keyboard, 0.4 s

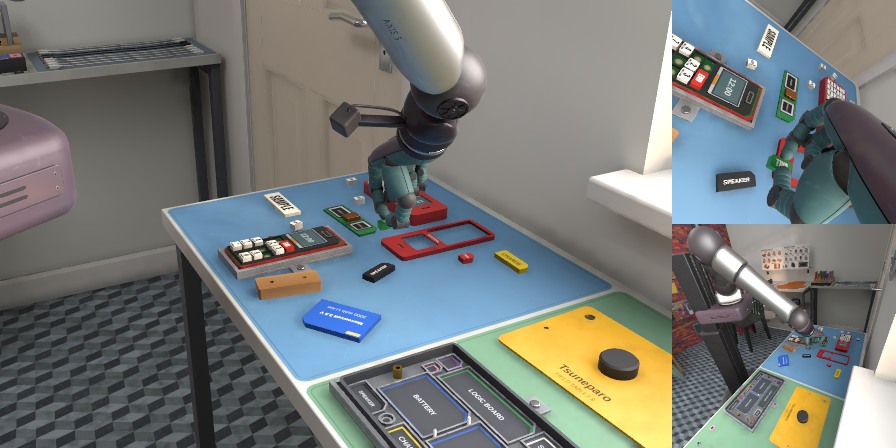R 65 392 858, 1 100 0, -30 0 95, 1, tips 18 34 106, 19 57 108, 6 44 63, -10 42 56, -22 42 51. Base. Camera 450, 0 41 91, 100 0 0

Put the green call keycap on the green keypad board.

> a59 r1 w22 q44 x1
